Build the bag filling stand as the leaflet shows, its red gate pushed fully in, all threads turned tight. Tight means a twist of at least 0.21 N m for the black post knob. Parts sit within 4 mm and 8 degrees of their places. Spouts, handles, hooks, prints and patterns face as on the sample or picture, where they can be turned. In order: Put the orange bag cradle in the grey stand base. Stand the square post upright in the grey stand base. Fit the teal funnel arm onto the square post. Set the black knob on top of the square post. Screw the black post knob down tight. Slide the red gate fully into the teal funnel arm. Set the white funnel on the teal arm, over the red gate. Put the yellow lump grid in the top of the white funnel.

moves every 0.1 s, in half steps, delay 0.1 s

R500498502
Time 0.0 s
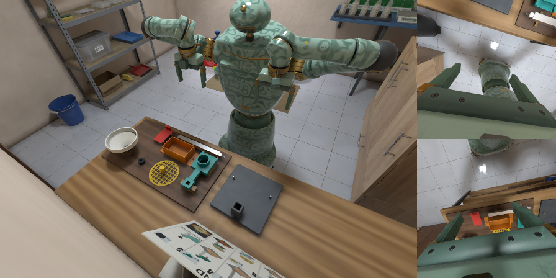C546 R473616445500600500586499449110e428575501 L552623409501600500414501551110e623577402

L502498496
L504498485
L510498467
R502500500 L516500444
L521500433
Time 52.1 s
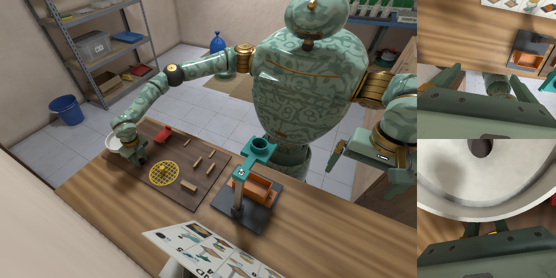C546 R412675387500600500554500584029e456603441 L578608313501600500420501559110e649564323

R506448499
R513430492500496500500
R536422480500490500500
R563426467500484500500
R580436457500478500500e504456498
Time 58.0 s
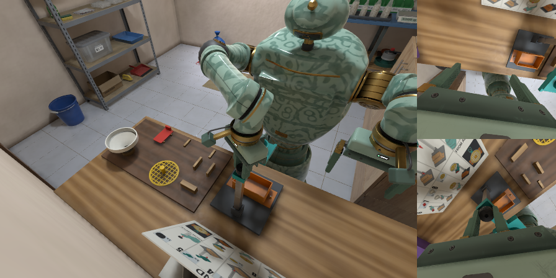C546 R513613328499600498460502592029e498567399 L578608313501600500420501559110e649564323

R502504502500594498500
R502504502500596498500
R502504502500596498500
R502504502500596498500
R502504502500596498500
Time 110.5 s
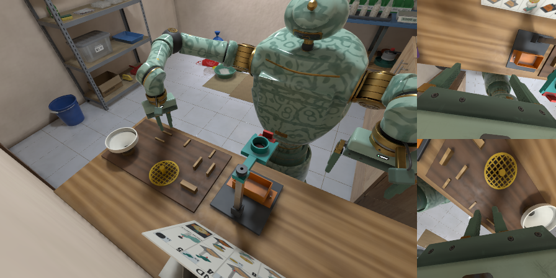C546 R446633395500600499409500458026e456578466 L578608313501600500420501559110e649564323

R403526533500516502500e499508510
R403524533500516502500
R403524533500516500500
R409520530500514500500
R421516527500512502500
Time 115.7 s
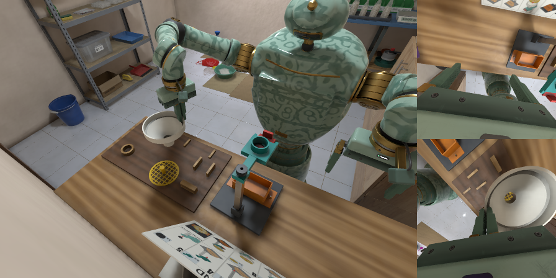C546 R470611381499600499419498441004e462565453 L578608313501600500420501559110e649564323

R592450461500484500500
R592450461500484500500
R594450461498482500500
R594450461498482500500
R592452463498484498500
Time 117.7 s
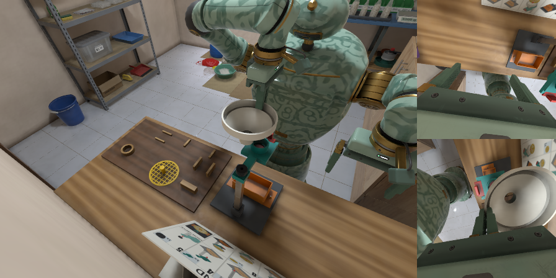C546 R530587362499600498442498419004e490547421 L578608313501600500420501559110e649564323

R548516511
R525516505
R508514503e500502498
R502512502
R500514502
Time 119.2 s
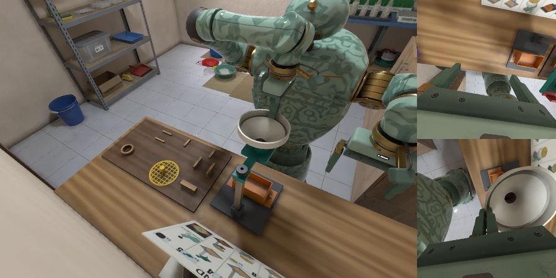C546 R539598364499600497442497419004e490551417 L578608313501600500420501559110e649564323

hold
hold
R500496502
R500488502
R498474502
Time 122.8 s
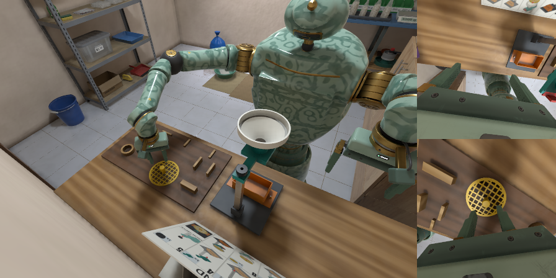C546 R439656372499600500402499482044e457589441 L578608313501600500420501559110e649564323

R502506502
R502518502
R502534500
R502546500
R502550502
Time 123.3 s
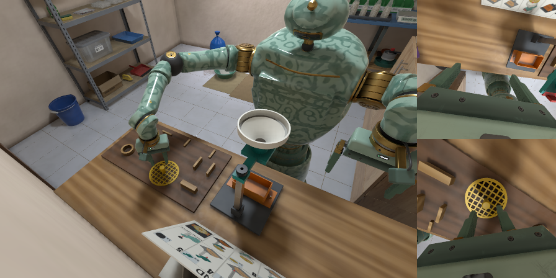C546 R439660372500600500402500482044e456591440 L578608313501600500420501559110e649564323

R500546502
R500536500498500500500
R500524500
R500510500
hold
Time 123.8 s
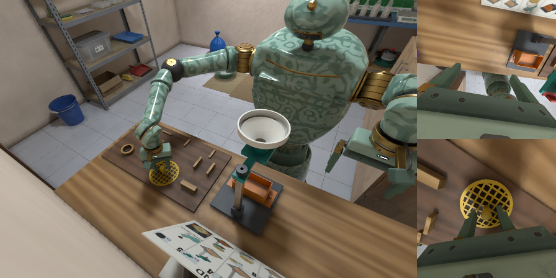C546 R439671372500600499402499482044e456597440 L578608313501600500420501559110e649564323

hold
R500498502500500500495
hold
R500498500500500500495
R502498500
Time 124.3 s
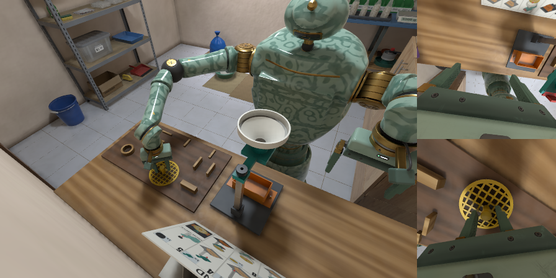C546 R439671372500600499402500482034e456597440 L578608313501600500420501559110e649564323

R502498500500500500495
hold
R500498502500500500495
hold
R500500500500500500495
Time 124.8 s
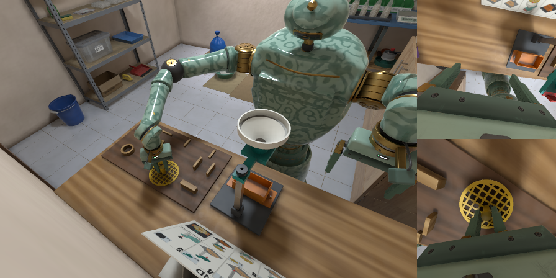C546 R439671372500600499402500482024e456597439 L578608313501600500420501559110e649564323

R500500500
R502500502500500500495
hold
R500500500500500500495
hold
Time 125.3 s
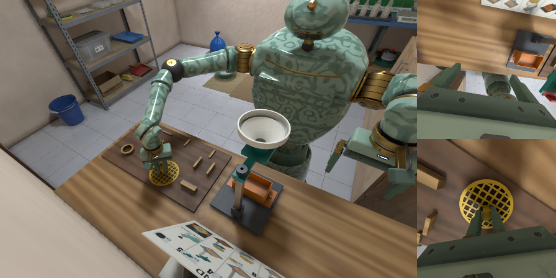C546 R439671372500600499402500482021e456597439 L578608313501600500420501559110e649564323

hold
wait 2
R500490502
R500476502
R500452500
R500430500
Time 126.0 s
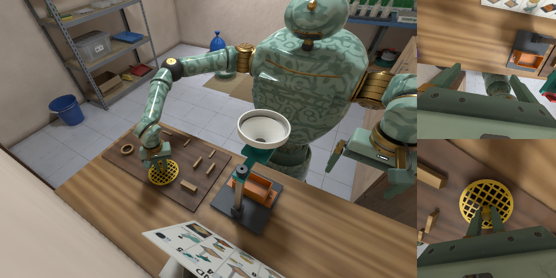C546 R439668372500600500402500482021e456596440 L578608313501600500420501559110e649564323

R502410502
R502398502
R500392502
R500392500
R504394500
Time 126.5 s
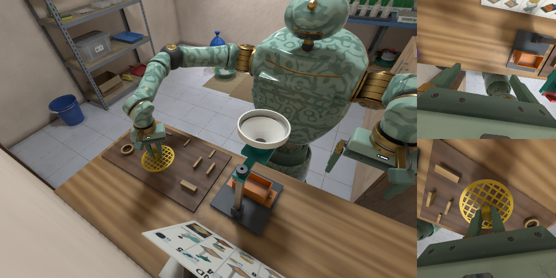C546 R439643372500600499402500482021e457584442 L578608313501600500420501559110e649564323

R508394499
R518394496
R530398495
R545408491
R559416487
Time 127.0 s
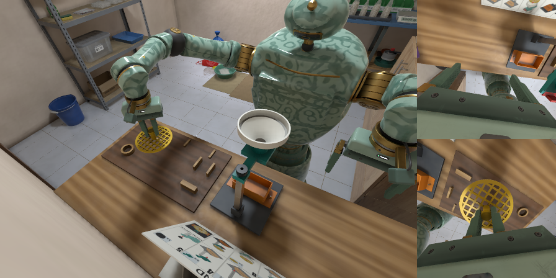C546 R444615371500600499402500482021e462570440 L578608313501600500420501559110e649564323

R573424484
R583434483
R589442482
R591448482
R592450479498502500500e534464482
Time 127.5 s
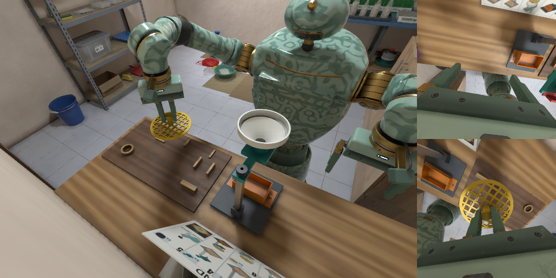C546 R464597366500600499402500482021e469559437 L578608313501600500420501559110e649564323

R594450479
R593448481
R591450482
R590450480
R592450479
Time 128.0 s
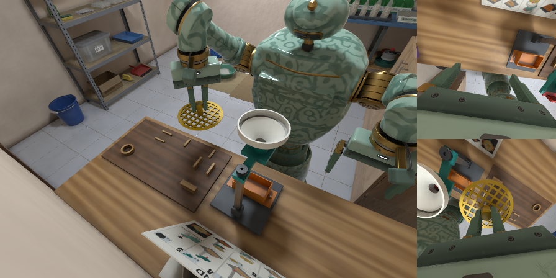C546 R489584360500600498401499483021e479550430 L578608313501600500420501559110e649564323

R594452479
R594462479500502500500
R589488482
R575514484
R545532491498500500500
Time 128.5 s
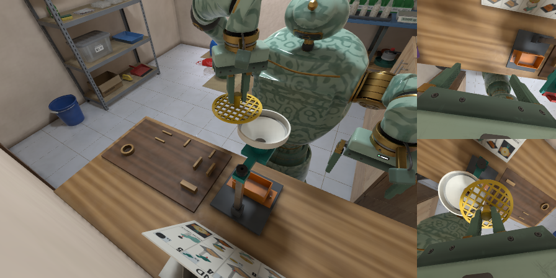C546 R513576354499600499401499484021e494544421 L579608313501600500420501559110e649564323

R518534498
R502524502
hold
R500502500
hold
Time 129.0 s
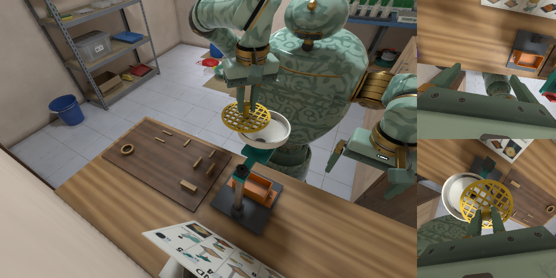C546 R517582353499600498401499484021e493547419 L578608313501600500420501559110e649564323

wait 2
R508498501
R516500498
R530502495
R542506493
R547510493
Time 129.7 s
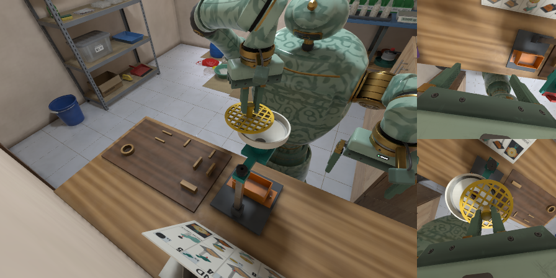C546 R522582352499600498401499484021e495547416 L578608313501600500420501559110e649564323

R543512493498500500500
R530514495
R514514498
R504512500
R500510500
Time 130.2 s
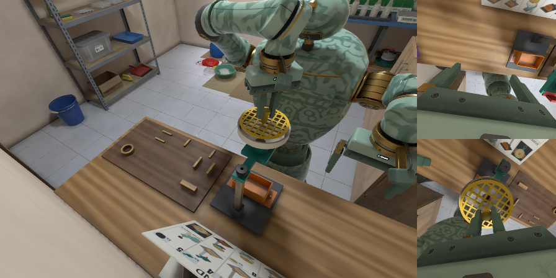C546 R529586350499600497401498484021e497548414 L578608313501600500420501559110e649564323

R500512502
R500516502
R500520502
R500518500
R500516500
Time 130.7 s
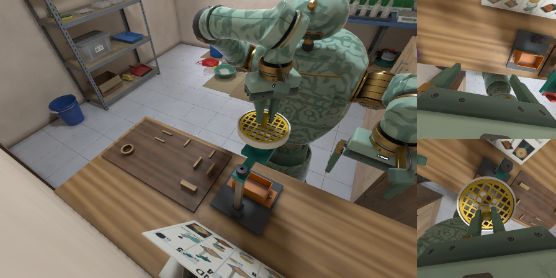C546 R529590350499600497401498484021e495550413 L578608313501600500420501559110e649564323

R500510502
R500504502
hold
hold
R500500500500500500519
hold
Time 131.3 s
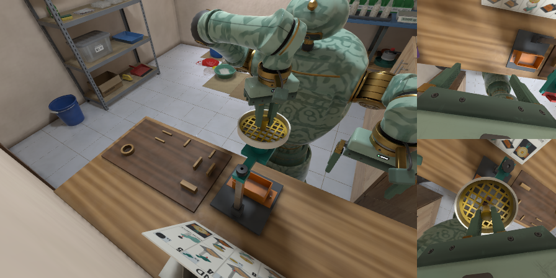C546 R529592350499600497401498484021e494551413 L578608313501600500420501559110e649564323

hold
R502500502
R502494502
R500484502
R500466502
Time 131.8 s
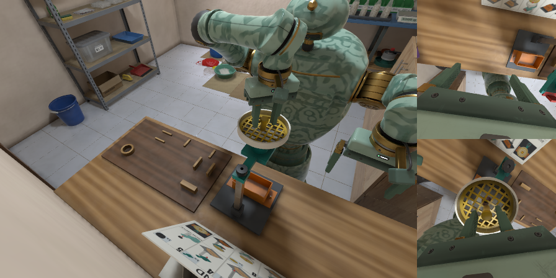C546 R529592350499600497401499484040e494551413 L578608313501600500420501559110e649564323

R500448504
R502440522500500500540
R502442552500500500540
R499454581500500500540
R499470597500500500530
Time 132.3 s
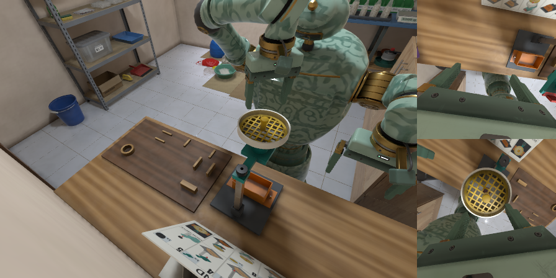C546 R530579357499600497401498484094e497545418 L578608313501600500420501559110e649564323

R501482597
R500486591
R500488574
R500492554
R502496534
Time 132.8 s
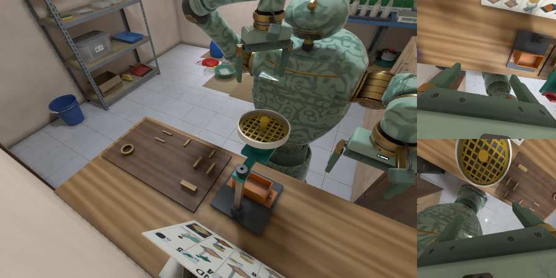C546 R530574380499600496401498484110e487541433 L578608313501600500420501559110e649564323

R502498516
R501498506
hold
R500500502
hold
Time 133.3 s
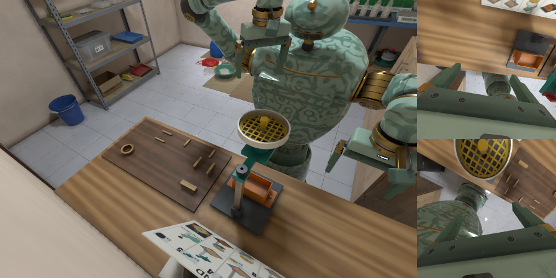C546 R530574383499600497401499484110e486541436 L578608313501600500420501559110e649564323

hold
hold
hold
hold
hold
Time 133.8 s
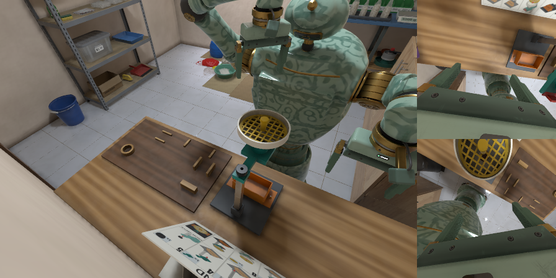C546 R530574383499600497401499484110e485541436 L578608313501600500420501559110e649564323

done
